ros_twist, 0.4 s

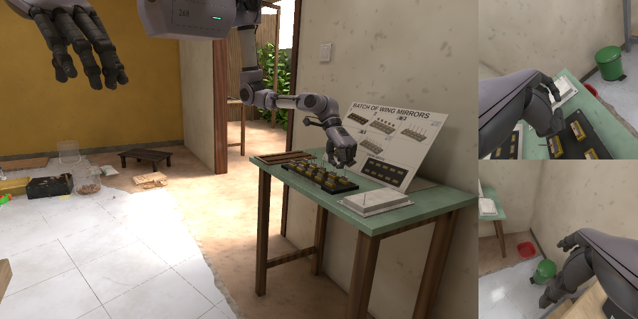R 454 -448 374, -8 16 -98, 93 37 -1, 96, tips 15 -12 123, 26 105 124, 5 106 125, -16 106 122, -40 102 103. L 456 272 76, 5 -2 -100, -93 36 -6, 3, tips 15 -33 108, 22 -59 109, 5 -43 74, -11 -40 66, -27 -37 59. Base. Camera 914 -555 384, -72 62 -30, 65 76 1

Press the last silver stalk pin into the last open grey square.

right_twist: {linear: {x: 0.000, y: 0.000, z: 0.000}, angular: {x: 0.00, y: 0.00, z: 0.00}}
right_gripper: {position: 0.096}
right_thumb: {thumb_x: 0.000, thumb_y: 0.000, thumb_z: 0.000}
right_index: {index_x: 0.000, index_y: 0.000, index_z: 0.000}
right_middle: {middle_x: 0.000, middle_y: 0.000, middle_z: 0.000}
right_ring: {ring_x: 0.000, ring_y: 0.000, ring_z: 0.000}
right_little: {little_x: 0.000, little_y: 0.000, little_z: 0.000}
left_twist: {linear: {x: 0.214, y: -0.094, z: -0.017}, angular: {x: 0.03, y: 0.08, z: 0.01}}
left_gripper: {position: 0.004}
left_thumb: {thumb_x: 0.000, thumb_y: 0.000, thumb_z: 0.000}
left_index: {index_x: 0.000, index_y: 0.000, index_z: 0.000}
left_middle: {middle_x: 0.000, middle_y: 0.000, middle_z: 0.000}
left_ring: {ring_x: 0.000, ring_y: 0.000, ring_z: 0.000}
left_little: {little_x: 0.000, little_y: 0.000, little_z: 0.000}
cmd_vel: {linear: {x: 0.000, y: 0.000}, angular: {z: 0.000}}
